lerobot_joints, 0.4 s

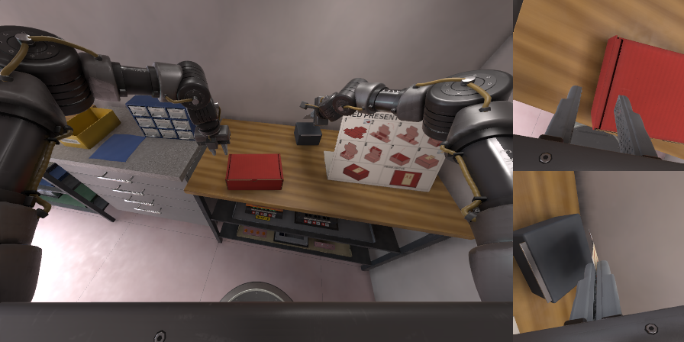R joints 98 23 -122 65 -29 -18 -136, 832 -263 187, 79 1 -62, 62 0 79, 0. L joints 107 17 -116 89 -63 6 -16, 612 142 162, 21 -5 -98, 1 -100 5, 36. Torso joints 731. Base. Head 0 50. Camera 127 0 622, 64 0 -77, 0 -100 0
{"right_j1.pos": 98.3, "right_j2.pos": 23.4, "right_j3.pos": -122.1, "right_j4.pos": 65.3, "right_j5.pos": -29.3, "right_j6.pos": -18.2, "right_j7.pos": -136.4, "right_grip.pos": 0, "left_j1.pos": 106.6, "left_j2.pos": 17.0, "left_j3.pos": -115.5, "left_j4.pos": 89.5, "left_j5.pos": -63.1, "left_j6.pos": 5.6, "left_j7.pos": -16.1, "left_grip.pos": 33, "t1.pos": 730.7, "forward.pos": 0.0, "left.pos": 0.0, "turn_left.pos": 0.0, "pan.pos": -0.1, "tilt.pos": 50.0}

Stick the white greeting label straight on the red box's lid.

{"right_j1.pos": 99.6, "right_j2.pos": 23.3, "right_j3.pos": -120.6, "right_j4.pos": 76.2, "right_j5.pos": -33.9, "right_j6.pos": -27.0, "right_j7.pos": -130.2, "right_grip.pos": 1, "left_j1.pos": 106.0, "left_j2.pos": 15.8, "left_j3.pos": -115.8, "left_j4.pos": 86.2, "left_j5.pos": -62.8, "left_j6.pos": 6.5, "left_j7.pos": -17.7, "left_grip.pos": 33, "t1.pos": 730.7, "forward.pos": 0.0, "left.pos": 0.0, "turn_left.pos": 0.0, "pan.pos": -0.1, "tilt.pos": 50.0}
